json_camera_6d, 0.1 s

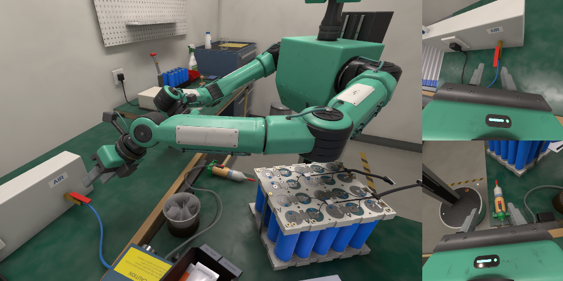R -7 3 743, 71 70 9, -38 49 -78, 69. L -291 101 534, -74 61 29, 37 0 93, 40. Camera 505, 0 -85 -53
{"right": {"position": [-0.007, 0.003, 0.743], "rotation": [0.591, -0.517, -0.619, -0.385, 0.494, -0.780], "gripper": 0.069}, "left": {"position": [-0.291, 0.101, 0.534], "rotation": [-0.564, -0.795, 0.225, 0.365, 0.004, 0.931], "gripper": 0.040}}

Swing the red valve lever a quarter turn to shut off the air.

{"right": {"position": [0.000, -0.037, 0.776], "rotation": [0.590, -0.518, -0.619, -0.382, 0.497, -0.779], "gripper": 0.069}, "left": {"position": [-0.295, 0.110, 0.539], "rotation": [-0.552, -0.805, 0.218, 0.357, 0.008, 0.934], "gripper": 0.040}}
